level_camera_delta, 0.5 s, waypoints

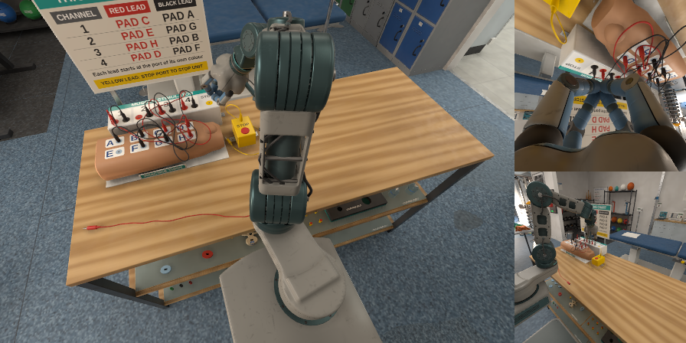R -132 479 624, -54 77 33, -84 -45 -31, 4, tips 0 -12 156, 12 0 156, 0 11 155, -12 0 155. Base. Head -18 56. Camera 1526, 0 83 56, 100 0 0

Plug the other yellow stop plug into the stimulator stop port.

R526508486488515511517t500491501i509500501m500510502r491500502 B500500500 E501500
